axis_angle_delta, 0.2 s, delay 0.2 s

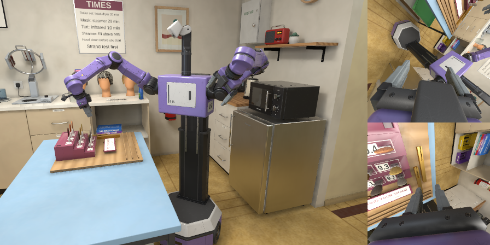R 443 -451 190, -48 -9 -87, -62 -67 41, 33. L 450 325 357, -39 -58 -72, -19 -71 67, 94. Base. Camera 1437 611 516, -88 -40 -27, -41 91 1

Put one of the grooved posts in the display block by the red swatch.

right position: -1.5 -5.0 -8.9; rotation: 0.93 -0.21 -0.29 27.5
left position: 0.0 0.0 0.0
base: 0.0 0.0 0.0
